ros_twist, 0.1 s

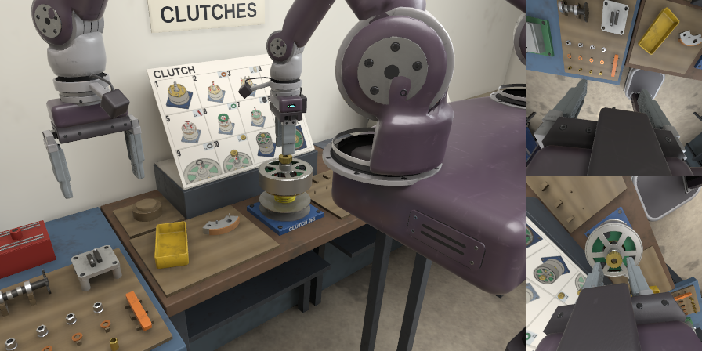R 471 5 189, 0 -1 -100, -92 38 0, 44. L 373 429 269, 0 0 -100, 0 -100 0, 94. Base. Camera -197 532 532, 74 -51 -44, -57 -82 -1

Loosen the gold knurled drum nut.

right_twist: {linear: {x: -0.001, y: -0.007, z: -0.015}, angular: {x: 0.00, y: 0.00, z: 0.00}}
right_gripper: {position: 0.044}
left_twist: {linear: {x: 0.000, y: 0.000, z: 0.000}, angular: {x: 0.00, y: 0.00, z: 0.00}}
left_gripper: {position: 0.094}
cmd_vel: {linear: {x: 0.000, y: 0.000}, angular: {z: 0.00}}
